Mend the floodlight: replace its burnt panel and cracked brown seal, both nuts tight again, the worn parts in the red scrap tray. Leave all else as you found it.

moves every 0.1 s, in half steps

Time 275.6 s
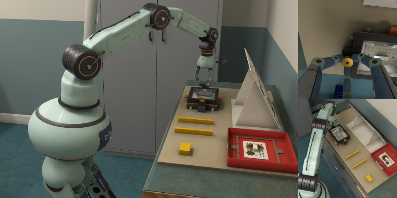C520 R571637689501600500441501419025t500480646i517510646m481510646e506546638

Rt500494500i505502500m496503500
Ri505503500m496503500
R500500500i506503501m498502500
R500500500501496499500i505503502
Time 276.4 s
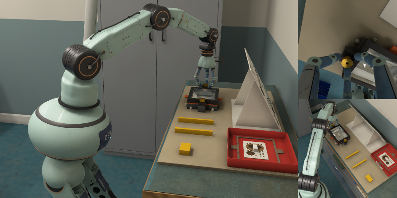C520 R571637689500600500486500401037t500474646i523515646m477513646e506547638

R500502500499390499500
R500500500499392499500i499499500m500500501
R500500500500390500500i498499499
R501500499500392500500
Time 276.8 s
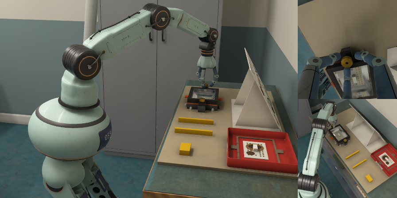C520 R571637689500600500563500422038t500473647i525514647m477513646e506547638

R501500499500390500500
R500500500500392500500m499501501
R500500500499390499500
R500500500499390499500
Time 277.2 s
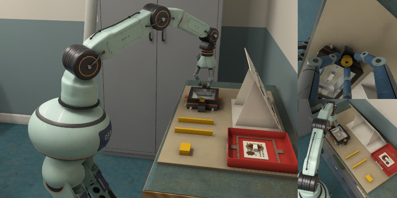C520 R571637689500600500600500493038t500473647i524514646m477513647e506546638

R500500500500390500500m500501500
R500500500500390500500m500501500
R500500500500390500500
R500500500499390499500
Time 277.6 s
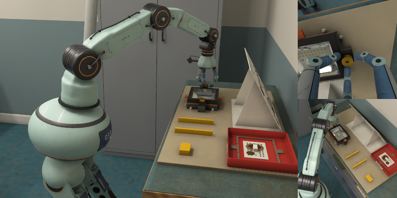C520 R571637689500600500573500569038t500473647i524514646m477514647e506546638

R500500500499390499500
R499500501500390500500m500500499
R500500500500392500500
R500500500499390499500
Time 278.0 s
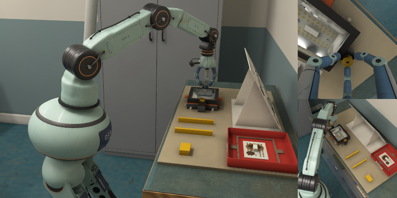C520 R571637689500600501499499600038t500473647i524514646m477514646e506546638

R500498500499390499500
R500500500499392499500
R500500500500392500500
R500500500500390500500
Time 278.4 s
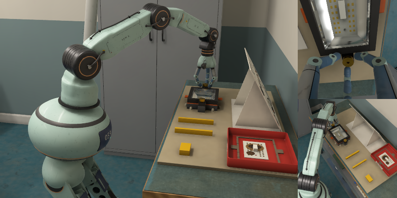C520 R571637689500600500426500567038t500473647i524514646m477514646e506546638

R500500500499390499500
R500500500499390499500t500505499i497499500m502498500
R501498501500390500500t500506499i496498500m503498500
R500498500500394500500i496498500m503498500
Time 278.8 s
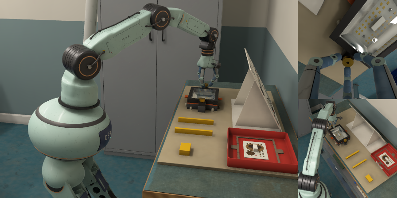C520 R571637689500600500400500491033t500477646i522513646m478512646e506547638

R500500500500428500500t500504500i496497500m504498500
R500500500501472499500t500504500i496497500
R500500500t500504500i496498500m504498500
R500498500500500500500t500504500i496498500m499500500
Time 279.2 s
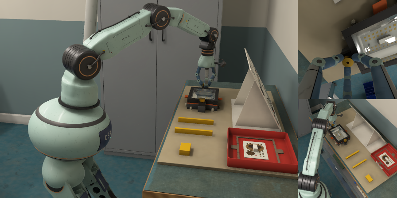C520 R571637689500600501408501460025t500481646i518510647m481511647e506546638

R500500500t500505497i492495496m508496496
Rt500513493i483490490m518490490
R500500500500504500500t500515492i480488487m521488488
R500500500500538500500t500513493i482490489m518489490
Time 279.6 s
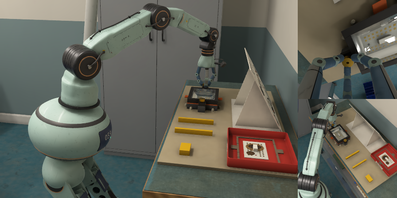C520 R571637689500600500408500461022t500483646i516509646m483510646e506546638

R500498500500580500500m518489490
R500498500500604500500t500514493i480490488m519488489
R500498500500608500500t500516492i478488486m522487487
R501498501500608500500t500518490i475487484m524486485
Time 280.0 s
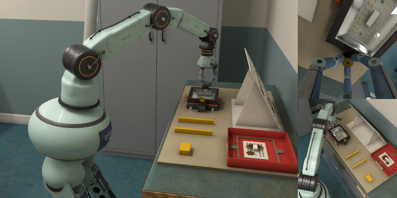C520 R571637689500600500404500529021t500483645i516509646m483510646e506546638

R501498501501610501500t500519490m524485485
R501498501501610501500i474487483
R501498501500610500500m523485485
R501498501500610500500
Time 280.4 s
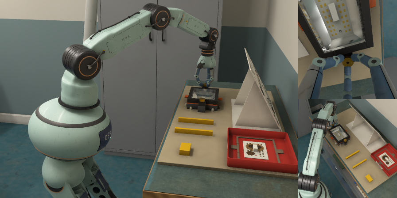C520 R571637689500600500456500590021t500483645i517509646m484510645e506546638

R501498501501610499500
R503498503503612500500
R504498501501610501500
R504498501501610501500
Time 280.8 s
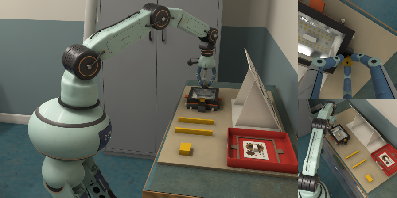C520 R571637689500600500536500593021t500482646i517508646m484510645e506546638

R504498501500610500500
R504498501500610500500
R503498500501608499500
R503498500501608499500
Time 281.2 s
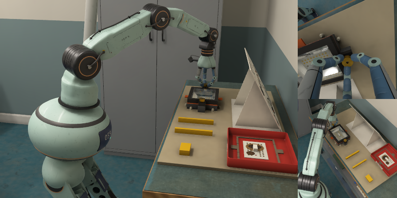C520 R571637689500600500593500537021t500482646i517508646m484509645e506546638

R503498500501610501500
R503498500501610501500
R503498500500610500500
R503498500500608500500
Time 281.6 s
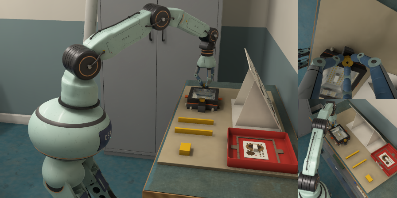C520 R571637689500600500591500458021t500482646i516508646m483509645e506547639

R504498499501610499500
R503498497501608499500
R501498499500612500500
R501498499500610500500
